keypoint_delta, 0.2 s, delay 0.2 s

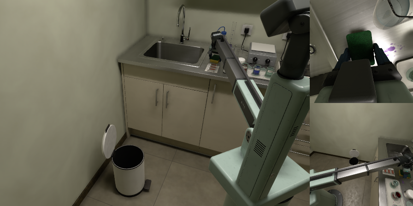R 493 755 1719, 19 93 32, 86 0 -51, 71. Camera 1687, 1 57 82, 100 -1 0

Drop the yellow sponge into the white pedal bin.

R500500499508499496491499506
